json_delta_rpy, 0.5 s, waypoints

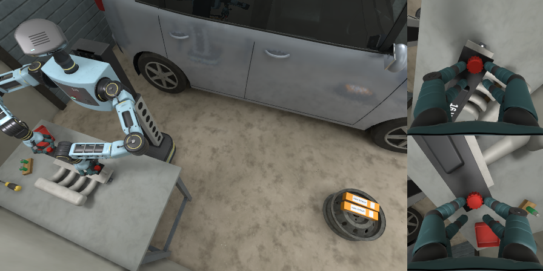R 384 -181 973, 1 0 -100, 88 -48 1, 30, tips 19 -23 131, 19 23 131, -19 22 131, -19 -22 131. L 405 148 973, 1 0 -100, 91 41 1, 29, tips 18 23 131, 19 -23 131, -19 -22 131, -19 22 131. Base. Camera 511 877 1950, -42 -21 -88, -34 94 -6

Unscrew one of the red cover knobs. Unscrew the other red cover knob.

{"right": {"position": {"x": -9.0, "y": 20.0, "z": 0.6}, "rotation": {"roll": 0.2, "pitch": 0.4, "yaw": -74.9}, "thumb": {"thumb_x": 0.0, "thumb_y": 0.1, "thumb_z": 0.0}, "index": {"index_x": 0.0, "index_y": -0.2, "index_z": 0.7}, "middle": {"middle_x": 0.0, "middle_y": 0.8, "middle_z": 0.3}, "ring": {"ring_x": 0.0, "ring_y": -0.8, "ring_z": 0.0}}, "left": {"position": {"x": -21.2, "y": 4.3, "z": 0.4}, "rotation": {"roll": 0.5, "pitch": 0.2, "yaw": -74.6}, "thumb": {"thumb_x": 0.0, "thumb_y": -0.1, "thumb_z": 0.0}, "index": {"index_x": 0.0, "index_y": -0.1, "index_z": -0.1}, "middle": {"middle_x": 0.0, "middle_y": -1.3, "middle_z": -0.1}, "ring": {"ring_x": 0.0, "ring_y": 1.2, "ring_z": -0.1}}}
